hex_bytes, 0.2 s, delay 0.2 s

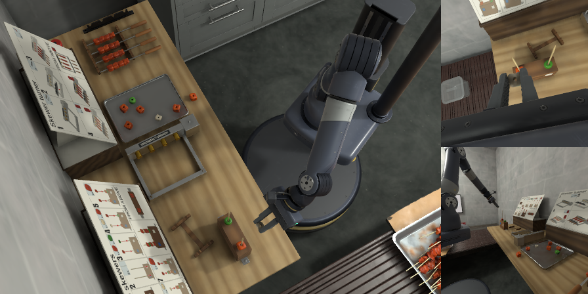R 137 1357 333, -58 76 -31, -48 0 88, 20. Base. Camera 1621, 1 92 39, 100 -2 0

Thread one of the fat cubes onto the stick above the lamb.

8B97F98BC80180A803DF2800800800
